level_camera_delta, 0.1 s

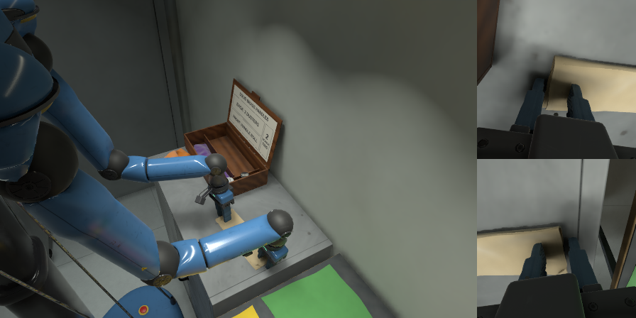R 89 864 518, -9 99 13, 58 15 -80, 32. L -52 863 698, 10 99 -13, 58 -16 -80, 33. Base. Camera 880, 0 65 76, 100 0 0

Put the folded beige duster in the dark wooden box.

R499502500500500500495 L502501499500500500494 B500500500
